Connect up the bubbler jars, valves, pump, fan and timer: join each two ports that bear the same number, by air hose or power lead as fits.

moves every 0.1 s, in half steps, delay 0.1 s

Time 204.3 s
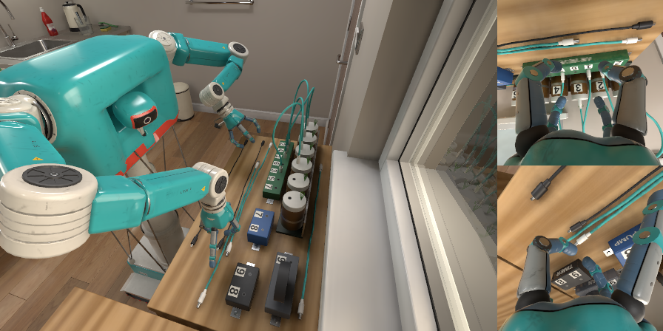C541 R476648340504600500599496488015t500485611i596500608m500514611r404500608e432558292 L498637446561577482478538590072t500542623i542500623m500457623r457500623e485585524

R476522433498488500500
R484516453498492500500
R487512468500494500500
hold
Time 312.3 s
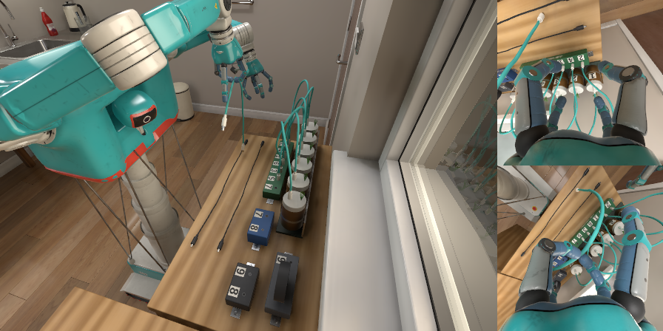C541 R488575425516597518595490470002t500492610i575500622m500507612r415500618e453528349 L510605478529594482481524595072t500543623i543500623m500457623r457500623e462561552

R481560449494500507500
R475544429490500510500
R472530414487498511500
R470520405485498513500
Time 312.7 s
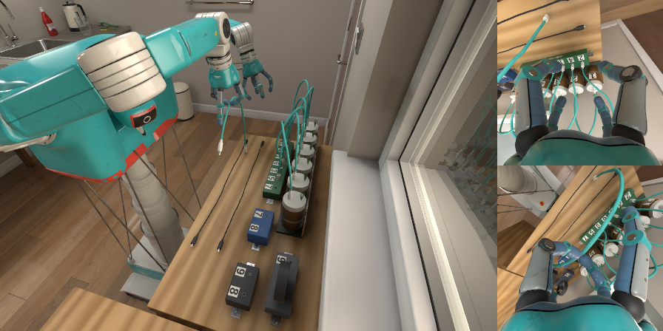C541 R483586410510599511595494470002t500492610i575500622m500507612r415500618e453533337 L510605478529594482481524595072t500543623i543500623m500457623r457500623e462561552

R467520400484500515500
R468528405487500513500e480504434
R471538411490500510500
R474552416
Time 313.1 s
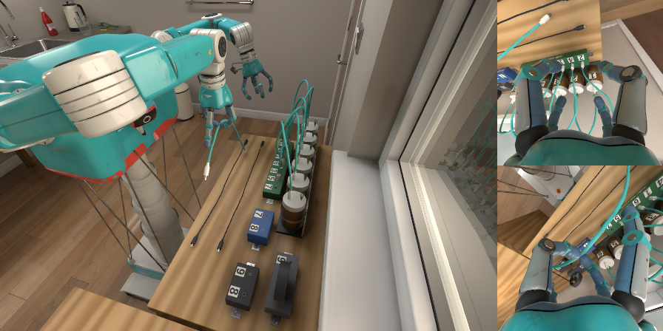C541 R477593389501600502596500471002t500492610i575500622m500507612r415500618e449534322 L510605478529594482481524595072t500543623i543500623m500457623r457500623e462560552

R475564421498500502500
R476572427498500502500
R477576431
R478580434
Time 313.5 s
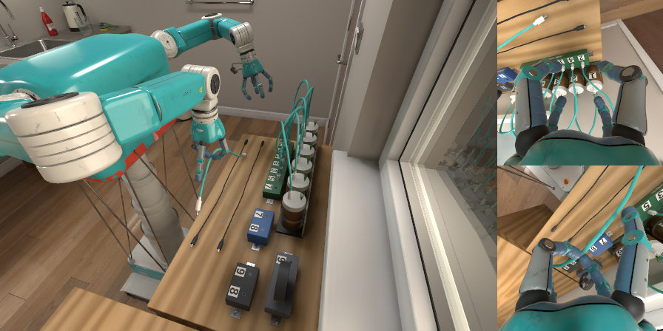C541 R472608373499600500596501471002t500492610i575500622m500507612r415500618e444543308 L510605478529594482481524595072t500543623i543500623m500457623r457500623e462561552

R478584435
R479586438
R480588442e475542466
R481590447
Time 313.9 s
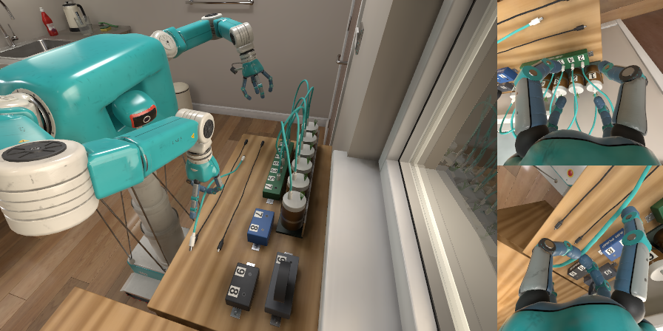C541 R467627360499600500596501471001t500492610i575500622m500507612r415500618e437553298 L510605478529594482481524595072t500543623i543500623m500457623r457500623e462561552

R482592451
R483592455
R485588460498500498500
R489580469
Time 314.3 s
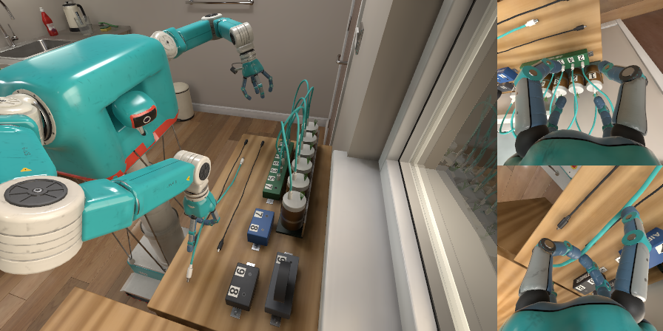C541 R464648350499600500596501471001t500492610i575500622m500507612r415500618e433564293 L510605478529594482481524595072t500543623i543500623m500457623r457500623e462561552

R491568477
R493552486
R495538493500500500500e501520504
R497524497
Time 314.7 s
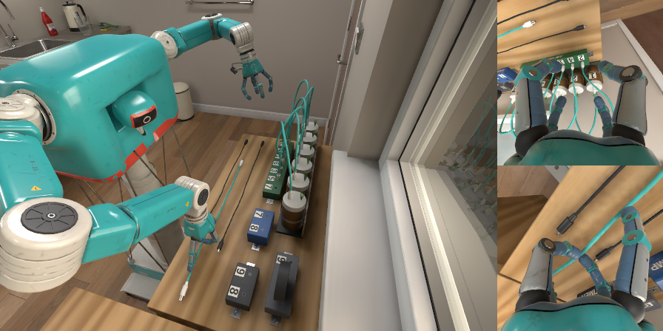C541 R463660346499600500596501471001t500492610i575500622m500507612r415500618e431571293 L510605478529594482481524595072t500543623i543500623m500457623r457500623e462561552

R498514500
hold
hold
hold
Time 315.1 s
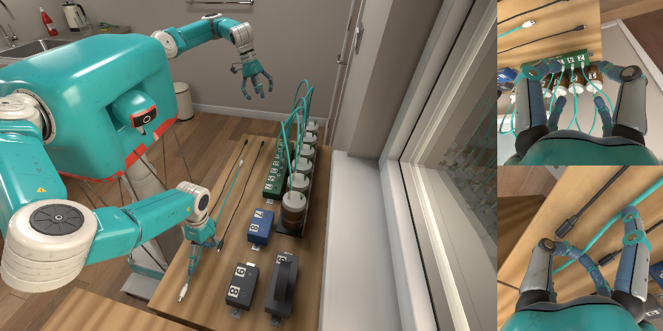C541 R463662346499600500596501471001t500492610i575500622m500507612r415500618e432572293 L510605478529594482481524595072t500543623i543500623m500457623r457500623e462561552

R500498500t500505496i502500499m500490492r499500499 L494502490498500498500
Rt500501499i510500495m500497496r496500497 L486506478499498496500
R500496500t500496501i512500494m500505499r493500495 L477514464499496496500
R500492500t500494501i515500491m500507499r492500494 L474520451497496493500
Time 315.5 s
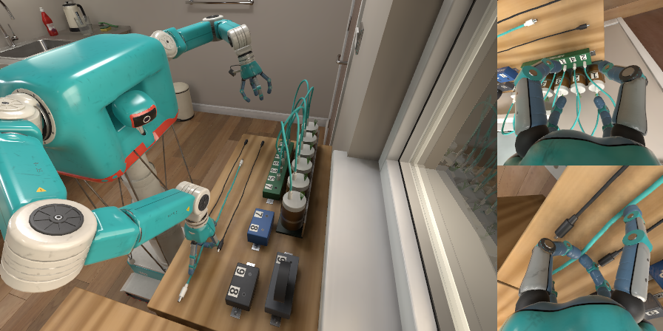C541 R463662346499600500596501471003t500491610i583500618m500508611r414500617e432572293 L507607474532593482480525595072t500543623i543500623m500457623r457500623e464564550

R499480504500498500500t500494501i511500492m500507500 L478528434496494489500
R500468508500496500500i506500495 L483536420497494487500
R506462518500492498500t500499500i504500497m500502501r497500497 L483540412497494487500
R512462529500492498500i503500497 L479540411497494487500
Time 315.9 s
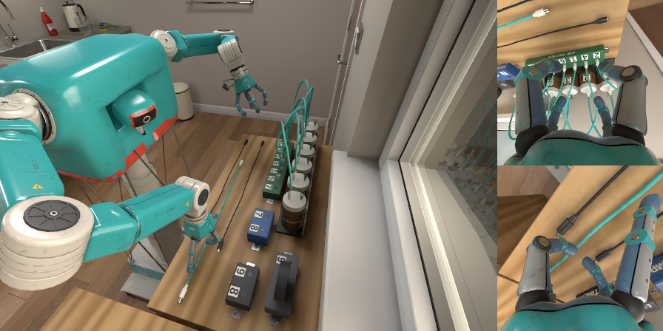C541 R464657348500600500597500474015t500485611i592500613m500514611r410500614e432569293 L503615457540590481478529593072t500543623i543500623m500457623r457500623e476579538

R514470538500492500500i506500495r496500497 L471538411497492487500
R514480540500494500500i503500497 L462538414497492487500
R511490531500496500500i503500497 L453538418494494488500
R506498520500496500500i503500497r497500497 L443534424494494488500
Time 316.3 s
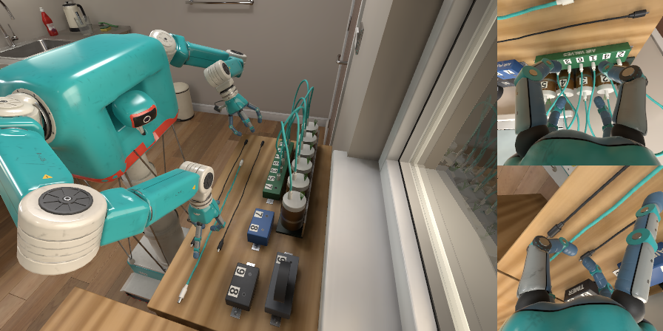C541 R467653355500600500598500478015t500486611i593500611m500514611r407500612e437568298 L496624439549585481476534591072t500543623i543500623m500457623r457500623e484594518

R502500511i503500497r497500497 L435530432497494487500
Rr497500497 L432524438497494487500
Rr498500498 L440518449496494489500
L449512462498494491500e502518429
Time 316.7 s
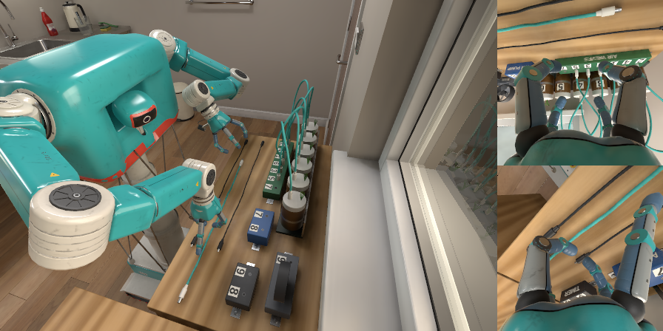C541 R467653356500600500598500480015t500486611i593500612m500514611r407500612e438568299 L484630426556581481475538589072t500543623i543500623m500457623r457500623e485604501

L465510472497496493500e512492445
Rr498500498 L481508477499498496500e515484460
Rr498500498 L492504488e509490479
L497500497500500500500e501496494
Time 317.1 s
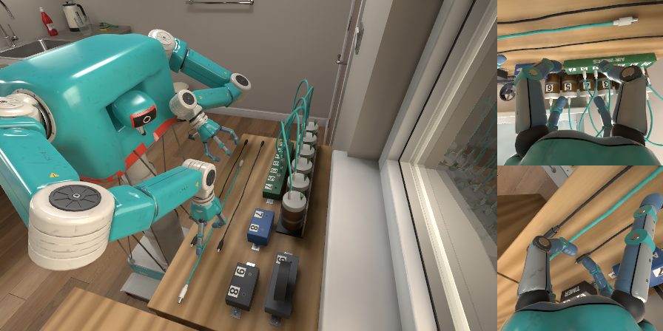C541 R467653356500600500598500480015t500486611i592500612m500514611r409500613e438569299 L478632420560578482475540588072t500543623i543500623m500457623r457500623e486605488

hold
R500498502r496500497
R500500502
R498506502498504500500
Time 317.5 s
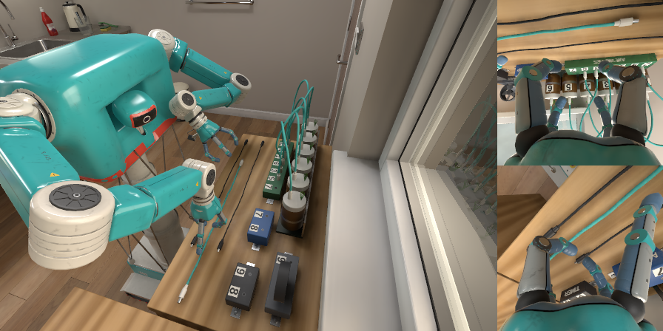C541 R467653357500600500598500480015t500486611i592500612m500514611r408500612e438569299 L478632420560578482475540588072t500543623i543500623m500457623r457500623e486604488

R496514501498510500500r497500497
R493526503500514500500r497500497
R491534504500516500500r497500497e503522507
R490536506500516500500
